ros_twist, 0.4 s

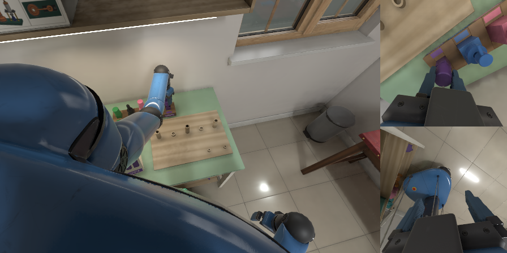R 230 -235 131, 0 0 -100, -8 -100 0, 94. L 577 482 106, -1 -1 -100, 6 100 -1, 35. Base. Head 30 59. Camera 88 34 891, 44 26 -86, 50 -87 0

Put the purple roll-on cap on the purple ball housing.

right_twist: {linear: {x: 0.000, y: 0.000, z: 0.000}, angular: {x: 0.00, y: 0.00, z: 0.00}}
right_gripper: {position: 0.094}
left_twist: {linear: {x: 0.001, y: 0.000, z: -0.001}, angular: {x: 0.00, y: -0.01, z: -0.70}}
left_gripper: {position: 0.027}
cmd_vel: {linear: {x: 0.000, y: 0.000}, angular: {z: 0.000}}
head: {pan: 0.00, tilt: 0.00}
